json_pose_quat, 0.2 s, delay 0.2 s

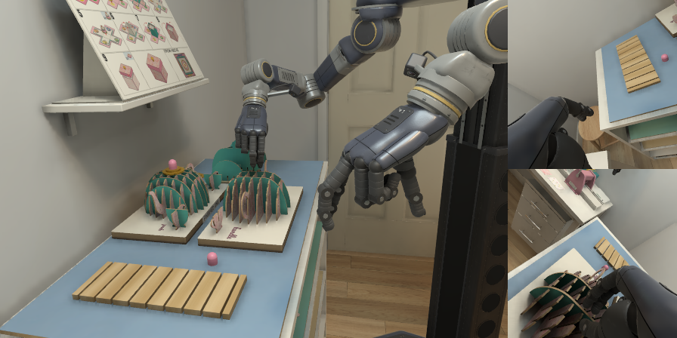R 446 -145 148, 8 -2 -100, 35 94 1, 13, tips 15 33 125, 23 61 126, 6 61 125, -10 41 66, -22 39 60. L 434 360 223, 0 -1 -100, -99 17 0, 96, tips 15 12 123, 24 -105 125, 6 -106 126, -10 -40 66, -21 -39 60. Base. Camera 682 744 436, -23 -92 -32, -96 26 -6
{"right": {"position": [0.446, -0.145, 0.148], "rotation": [0.039, 0.177, 0.983, -0.001], "gripper": 0.013, "thumb": [0.015, 0.033, 0.125], "index": [0.023, 0.061, 0.126], "middle": [0.006, 0.061, 0.125], "ring": [-0.010, 0.041, 0.066], "little": [-0.022, 0.039, 0.060]}, "left": {"position": [0.434, 0.360, 0.223], "rotation": [0.003, 0.644, -0.765, 0.002], "gripper": 0.096, "thumb": [0.015, 0.012, 0.123], "index": [0.024, -0.105, 0.125], "middle": [0.006, -0.106, 0.126], "ring": [-0.010, -0.040, 0.066], "little": [-0.021, -0.039, 0.060]}, "base": [0.000, 0.000, 0.000]}

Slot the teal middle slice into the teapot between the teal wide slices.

{"right": {"position": [0.444, -0.231, 0.156], "rotation": [0.027, 0.184, 0.982, -0.002], "gripper": 0.012, "index": [0.023, 0.060, 0.125], "ring": [-0.010, 0.041, 0.067]}, "left": {"thumb": [0.015, 0.013, 0.123], "index": [0.024, -0.106, 0.125], "little": [-0.020, -0.039, 0.060]}}
